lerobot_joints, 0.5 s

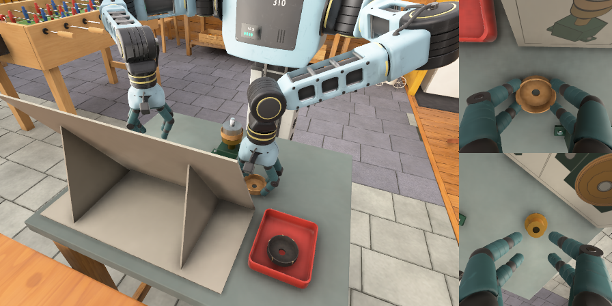R joints 86 39 -91 96 -93 88 -73, 490 -147 73, -1 0 -100, 65 -76 0, 37, tips 18 -26 131, 19 27 131, -19 27 131, -19 -26 131. L joints 98 36 -115 97 -86 69 -24, 478 145 16, 0 0 -100, 11 -99 0, 39, tips 19 28 130, 19 -27 131, -19 -27 131, -19 28 131. Torso joints 658. Base. Camera 900 278 458, -70 -34 -63, -46 89 3
{"right_j1.pos": 86.5, "right_j2.pos": 38.8, "right_j3.pos": -90.9, "right_j4.pos": 96.1, "right_j5.pos": -93.0, "right_j6.pos": 87.6, "right_j7.pos": -73.3, "right_grip.pos": 33, "right_thumb_x.pos": 18.2, "right_thumb_y.pos": -26.3, "right_thumb_z.pos": 131.1, "right_index_x.pos": 18.6, "right_index_y.pos": 26.6, "right_index_z.pos": 130.9, "right_middle_x.pos": -18.6, "right_middle_y.pos": 26.9, "right_middle_z.pos": 131.2, "right_ring_x.pos": -18.6, "right_ring_y.pos": -26.3, "right_ring_z.pos": 130.9, "left_j1.pos": 97.6, "left_j2.pos": 35.7, "left_j3.pos": -115.1, "left_j4.pos": 97.4, "left_j5.pos": -86.3, "left_j6.pos": 68.9, "left_j7.pos": -24.3, "left_grip.pos": 35, "left_thumb_x.pos": 19.5, "left_thumb_y.pos": 27.8, "left_thumb_z.pos": 130.0, "left_index_x.pos": 18.6, "left_index_y.pos": -27.4, "left_index_z.pos": 130.7, "left_middle_x.pos": -18.6, "left_middle_y.pos": -27.1, "left_middle_z.pos": 130.9, "left_ring_x.pos": -18.6, "left_ring_y.pos": 28.1, "left_ring_z.pos": 130.8, "t1.pos": 657.5, "forward.pos": 0.0, "left.pos": 0.0, "turn_left.pos": 0.0}

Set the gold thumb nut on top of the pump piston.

{"right_j1.pos": 83.6, "right_j2.pos": 38.8, "right_j3.pos": -92.6, "right_j4.pos": 95.0, "right_j5.pos": -95.7, "right_j6.pos": 83.9, "right_j7.pos": -81.3, "right_grip.pos": 33, "right_thumb_x.pos": 18.2, "right_thumb_y.pos": -26.5, "right_thumb_z.pos": 131.1, "right_index_x.pos": 18.6, "right_index_y.pos": 27.0, "right_index_z.pos": 131.0, "right_middle_x.pos": -18.6, "right_middle_y.pos": 27.2, "right_middle_z.pos": 130.8, "right_ring_x.pos": -18.6, "right_ring_y.pos": -26.7, "right_ring_z.pos": 130.7, "left_j1.pos": 106.1, "left_j2.pos": 37.1, "left_j3.pos": -112.3, "left_j4.pos": 101.0, "left_j5.pos": -79.6, "left_j6.pos": 75.6, "left_j7.pos": -23.8, "left_grip.pos": 22, "left_thumb_x.pos": 18.2, "left_thumb_y.pos": 15.1, "left_thumb_z.pos": 127.2, "left_index_x.pos": 18.6, "left_index_y.pos": -5.4, "left_index_z.pos": 123.7, "left_middle_x.pos": -18.6, "left_middle_y.pos": -5.2, "left_middle_z.pos": 123.9, "left_ring_x.pos": -18.6, "left_ring_y.pos": 5.2, "left_ring_z.pos": 123.9, "t1.pos": 656.7, "forward.pos": 0.0, "left.pos": 0.0, "turn_left.pos": 0.0}
